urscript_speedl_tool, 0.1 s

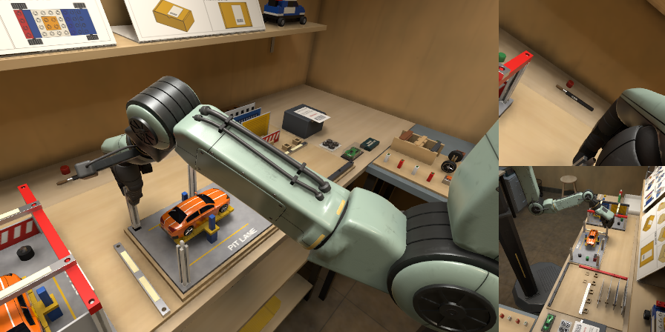R -199 368 408, -6 100 6, -65 -9 75, 0, tips 19 43 148, 21 71 149, 9 54 76, -13 51 67. Base. Camera 1292, 5 57 82, 100 -8 0

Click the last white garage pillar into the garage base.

speedl(in_tool([0.001, -0.002, 0.010, 0.11, 0.06, -0.08]), a=5)
rq_move(255)
set_thumb([0.000, 0.000, 0.000])
set_index([0.000, 0.000, 0.000])
set_middle([0.000, 0.000, 0.000])
set_ring([0.000, 0.000, 0.000])
set_base([0.000, 0.000, 0.00])
